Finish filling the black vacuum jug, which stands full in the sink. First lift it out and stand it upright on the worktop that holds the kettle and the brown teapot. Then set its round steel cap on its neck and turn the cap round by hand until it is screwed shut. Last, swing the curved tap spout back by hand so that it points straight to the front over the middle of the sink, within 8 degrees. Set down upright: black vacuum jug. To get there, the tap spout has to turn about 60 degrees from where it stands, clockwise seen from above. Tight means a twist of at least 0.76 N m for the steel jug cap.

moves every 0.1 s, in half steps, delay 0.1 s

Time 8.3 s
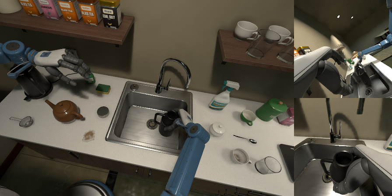C553 R550708361449584519535500594105t520504677i529630678m505632678r482626673l461628654e517667225 L425631373566575492426566508102t522496677i533372678m509372678r486443594l470445585e261590345

R498424499
R500456500
hold
hold
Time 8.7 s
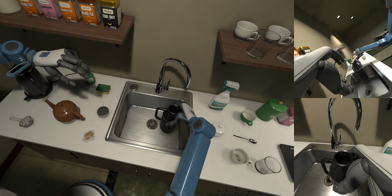C553 R549694361449584519535500594105t521505677i529630678m505632678r482626673l461628654e521664224 L424630372566575492426566508102t522496677i533372678m509372678r486443594l470445585e260590345

hold
R498490496
hold
R496488495
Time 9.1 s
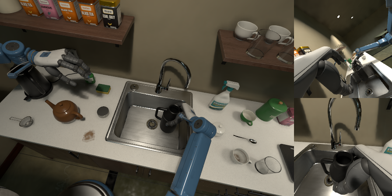C553 R550694361449584519535500594105t521504677i529630678m505632678r482626673l461628654e521664224 L425630372566575492426566508102t522496677i533372678m509372678r486443594l470445585e260590345

hold
hold
hold
R492462497500498500500
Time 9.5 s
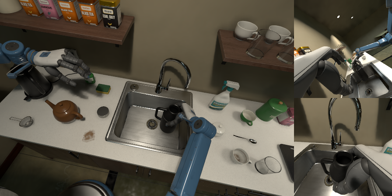C553 R549694361449584519535500594105t521504677i529630678m505632678r482626673l461628654e521664224 L425630372566575492426566508102t522496677i533372678m509372678r486443594l470445585e260590345

R486432495
R482402494501496498500
R474394491500494500500
R463392490500490500500
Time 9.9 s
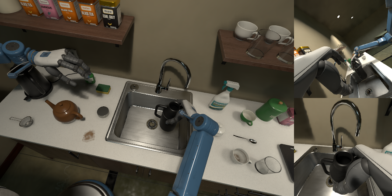C553 R547683360449584518534500594105t521504677i529630678m505632678r482626673l461628654e524661223 L425630372566575492426566508102t522496677i533372678m509372678r486443594l470445585e260590345

R448404487500490500500
R427426481500488503500e502498504
R409448475500486503500
R397472474500486503500
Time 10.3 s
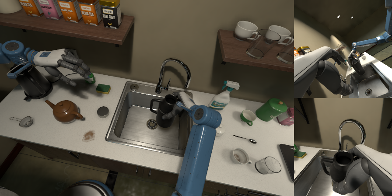C553 R537665358448584515528500596105t521504677i529630678m505632678r482626673l461628654e527658222 L425630372566575492426566508102t522496677i533372678m509372678r486443594l470445585e260590345

R396486473499486502500
R394496472499486502500
R396496473500488503500
R394498472500488503500
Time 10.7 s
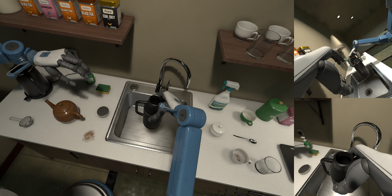C553 R515663352447584510519500598105t521504677i529630678m505632678r482626673l461628654e523661218 L424630372566575492426566508102t522496677i533372678m509372678r486443594l470445585e260590345

R396496473499486502500
R393496474499486502500e473520500
R394494475500488503500e472522502
R393496474500488503500e474520501
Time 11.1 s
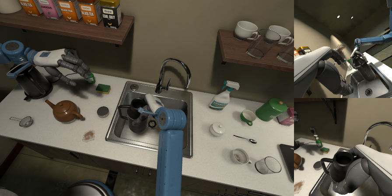C553 R493664346446584506510500599105t521504677i529630678m505632678r482626673l461628654e518665215 L425630372566575492426566508102t522496677i533372678m509372678r486443594l470445585e261590345

R396496473500486500500e479518505
R396496473500486500500
R396496473499488502500
R394496472499488502500
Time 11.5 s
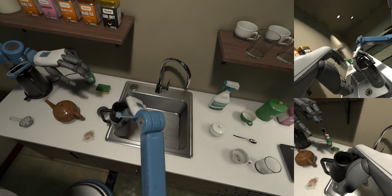C553 R471664341446584501501500600105t521504677i529630678m505632678r482626673l461628654e513669214 L424630372566575492426566508102t522496677i533372678m509372678r486443594l470445585e261590345

R394494472500486503500
R396494473502486501500e467522518
R396496473502488501500
R397496474499488502500
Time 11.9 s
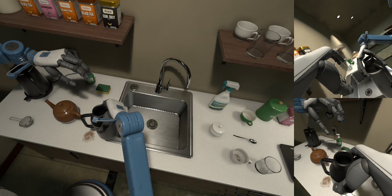C553 R449665335446584496492500600105t521504677i529630678m505632678r482626673l461628654e507673215 L424630372566575492426566508102t522496677i533372678m509372678r486443594l470445585e261590345

R404500475499488502500
R425510480502492501500
R452522485502494501500
R475530489
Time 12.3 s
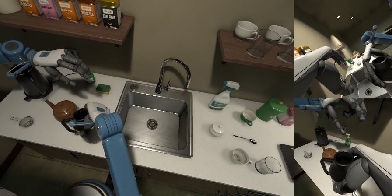C553 R430667330447584492485500599105t521504677i529630678m505632678r482626673l461628654e500677217 L424630372566575492426566508102t522496677i533372678m509372678r486443594l470445585e261590345

R492530494e482508484
R500518497
hold
hold
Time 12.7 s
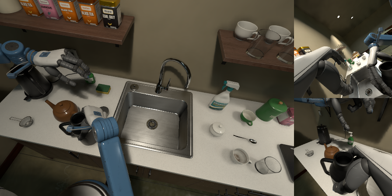C553 R426674329446584491483500599105t521504677i529630678m505632678r482626673l461628654e496678213 L424630372566575492426566508102t522496677i533372678m509372678r486443594l470445585e261590345

hold
hold
hold
R504494498
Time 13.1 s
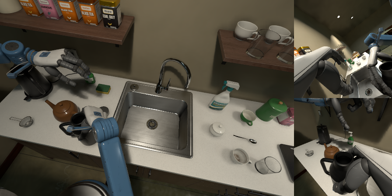C553 R426674329446584491484500599105t521504677i529630678m505632678r482626673l461628654e496678213 L424630372566575492426566508102t522496677i533372678m509372678r486443594l470445585e261590345

hold
hold
R501494498
hold
